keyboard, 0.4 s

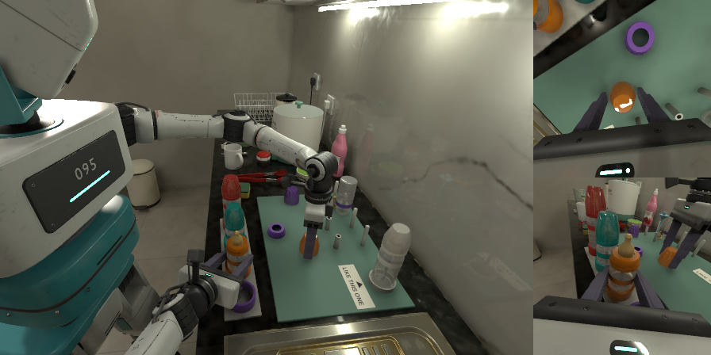R -60 532 490, 32 37 87, 94 1 -34, 53. L 139 559 566, 0 100 0, 22 0 97, 68. Base. Camera 589, 1 51 86, 100 -3 0

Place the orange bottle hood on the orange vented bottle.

R> x9 L> x5
